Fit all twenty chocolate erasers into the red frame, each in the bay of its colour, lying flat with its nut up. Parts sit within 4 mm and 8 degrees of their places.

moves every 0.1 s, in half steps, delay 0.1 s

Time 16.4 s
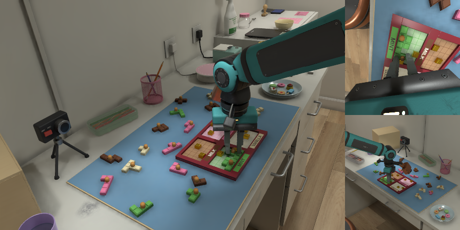C530 R527625409500600500400500508020

hold
R501496498
R501484498
R499470497
R493460492500496500500
R481460484500492500500
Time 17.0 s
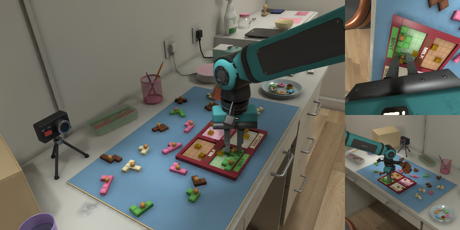C530 R527623408500600500400500508020

R454470466500478500500
R425480444500466500500
R397488424500454500500
R381494411500448500500
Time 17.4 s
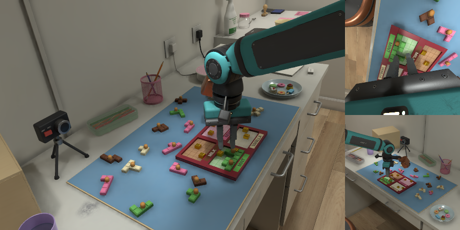C530 R517617402500600500400500492020

R373496405500444500500
R370498403499442502500
R370500403499442502500
R372500404499442502500
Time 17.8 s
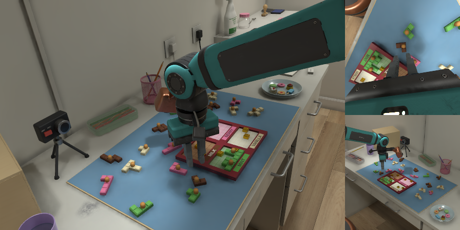C530 R494617385501600500409501458020

R381506411499446502500
R394508422498452504500
R421512440498464504500
R446510460499476502500
